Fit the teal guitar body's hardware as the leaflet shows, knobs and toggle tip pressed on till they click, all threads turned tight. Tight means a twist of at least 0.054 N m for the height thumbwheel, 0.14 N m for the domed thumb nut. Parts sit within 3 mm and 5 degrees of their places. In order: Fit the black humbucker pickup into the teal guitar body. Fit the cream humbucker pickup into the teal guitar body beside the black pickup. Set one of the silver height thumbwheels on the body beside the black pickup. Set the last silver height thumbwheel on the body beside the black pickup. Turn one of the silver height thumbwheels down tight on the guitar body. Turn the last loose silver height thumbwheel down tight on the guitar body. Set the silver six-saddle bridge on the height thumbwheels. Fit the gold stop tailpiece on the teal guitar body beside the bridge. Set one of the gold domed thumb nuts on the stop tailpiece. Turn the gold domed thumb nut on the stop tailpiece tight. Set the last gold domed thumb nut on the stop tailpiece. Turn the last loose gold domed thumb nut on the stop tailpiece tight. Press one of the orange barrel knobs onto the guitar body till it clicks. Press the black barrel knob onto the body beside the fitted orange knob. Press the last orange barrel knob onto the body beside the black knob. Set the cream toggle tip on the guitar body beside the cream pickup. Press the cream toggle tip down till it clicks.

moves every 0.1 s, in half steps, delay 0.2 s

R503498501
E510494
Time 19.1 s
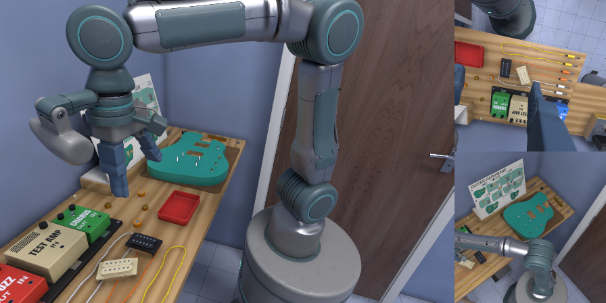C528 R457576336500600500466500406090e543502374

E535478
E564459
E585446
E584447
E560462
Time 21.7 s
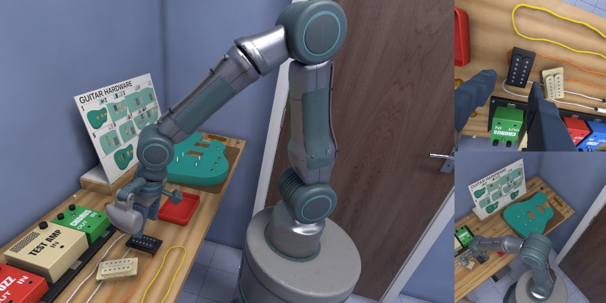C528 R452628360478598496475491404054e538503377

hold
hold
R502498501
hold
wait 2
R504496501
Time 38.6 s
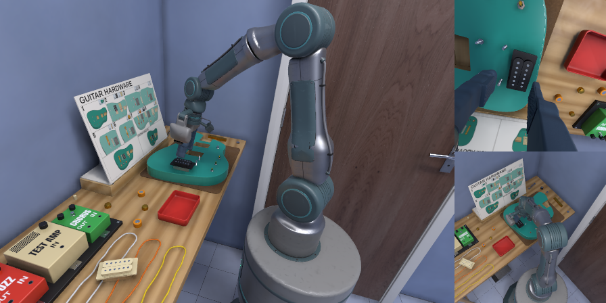C528 R465618447478597497475492404053e542503398

R497544497
R497552497
R499540498
R502522499
hold
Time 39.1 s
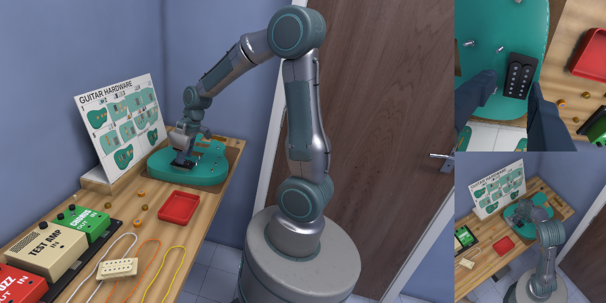C528 R465626447478598497474491404053e539504401

hold
hold
R501500498500500500460
R501500498500500500460
R501500498500500500460
R501500498500500500462
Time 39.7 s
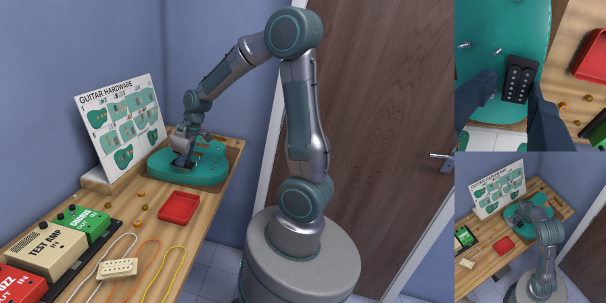C528 R465628447478597497474491404038e537505402

hold
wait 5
R501480498
R502460499
R504442507
R508440521502500499500
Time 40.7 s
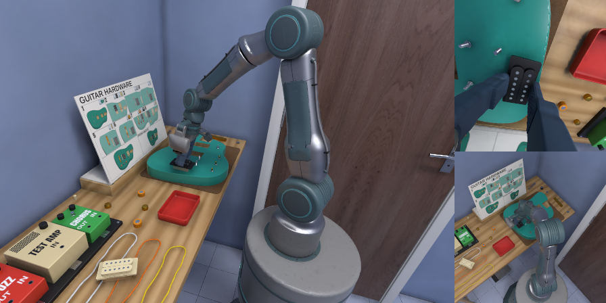C528 R465626447478597497474491404035e538505402

R516452549506500498500
R524470576506500498500
R529490602506500500500
R532502614
R530520602502500499500
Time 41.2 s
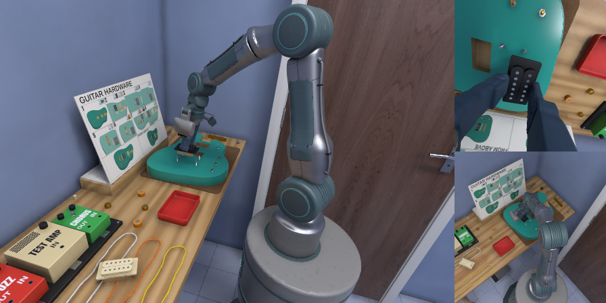C528 R469616461478598500474494404035e541504403

R523534577498500501500
R514540544496498501500
R507536519
R502520501500500500500
hold
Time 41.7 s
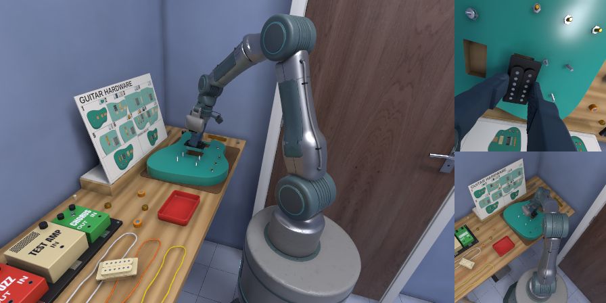C528 R473623478478597497475492404035e538508415

hold
R501498498
hold
R500500500498500501500
R500502500497500503500
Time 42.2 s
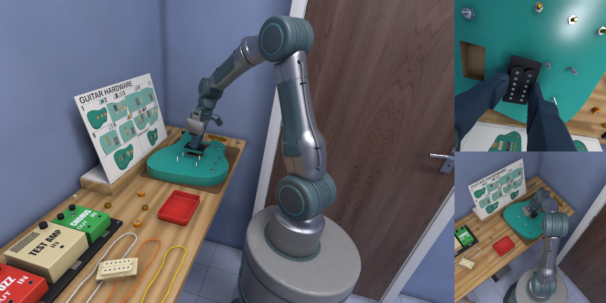C528 R473625478478597498474492404035e536509417

R500506500
R500508500499500502500
R500508500
R502508499
R501508498
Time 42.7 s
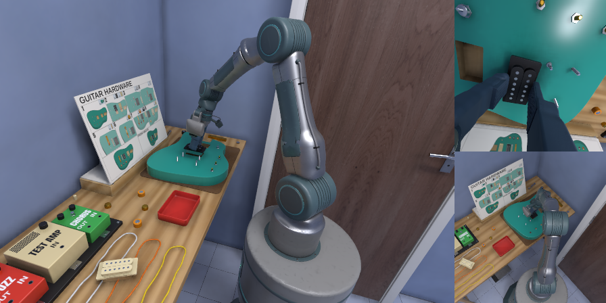C528 R473627479476597496475489404035e536510418

R501510496
R501510498
R501508498
R501508498
R501508498
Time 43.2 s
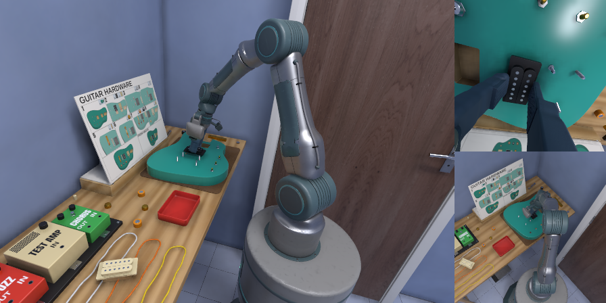C528 R473630479476597495475489404035e535511420

R501510498
R501506498
R501502498
R501496498
hold
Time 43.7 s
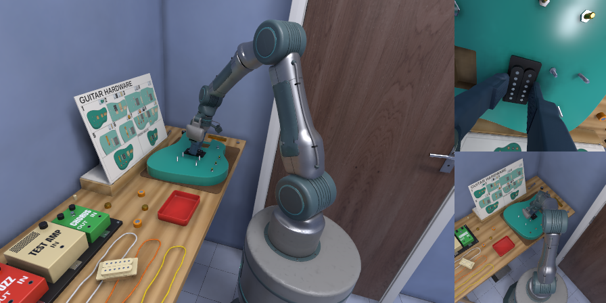C528 R473632479477597495475489404035e534511421

hold
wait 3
R501496498501500502519
hold
hold
R499498498500500500500
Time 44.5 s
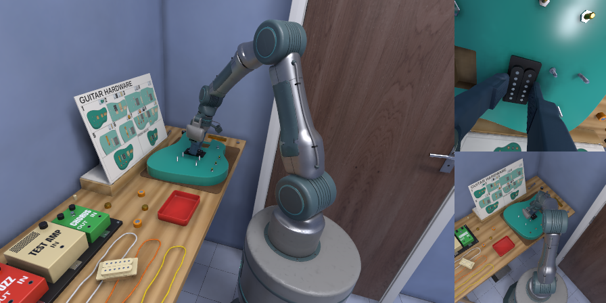C528 R473632479476597495475489404035e534511421

hold
hold
hold
hold
R501480496
R501462487502498499500
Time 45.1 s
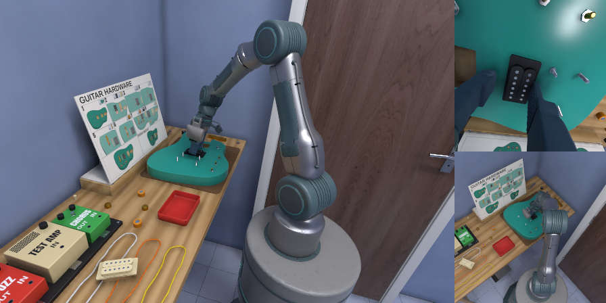C528 R473632479476597495475489404054e534511421

R494456464504496501500
R486468435509494502500
R477482403513492503500
R474490379515490502500
R471498363515488501500
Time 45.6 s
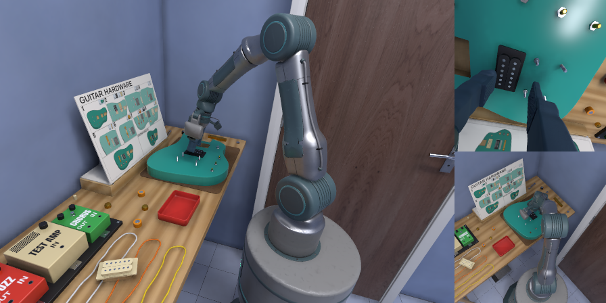C528 R471625471475597499478493403054e537508414

R471502359513488502500
R470506357511486502500
R472504357507486503500
R472504356504486501500
R472502356500486500500
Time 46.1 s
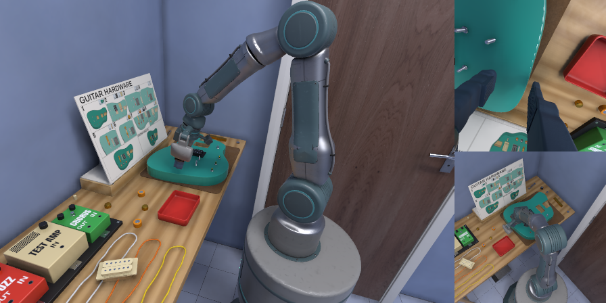C528 R463626436473596508488505401054e543502395

R471502354496484500500
R473502353494484500500
R475502353494484498500
R474500352492484498500
R472500353490484496500
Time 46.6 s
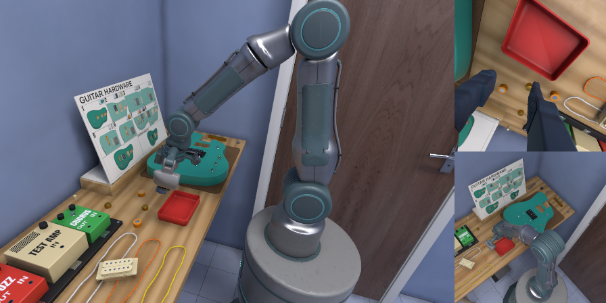C528 R456627400472596506500506400054e545501386

R474500352488484495500
R473500352487482493500
R476500355487482493500
R477500366489484493500
R480500383489488494500
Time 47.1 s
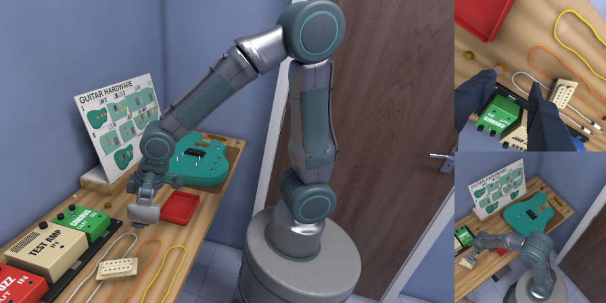C528 R449627360477597494516498401054e536503378

R486500410491490496500
R490500439493492496500
R494504468
R498508489496498499500
R502508500
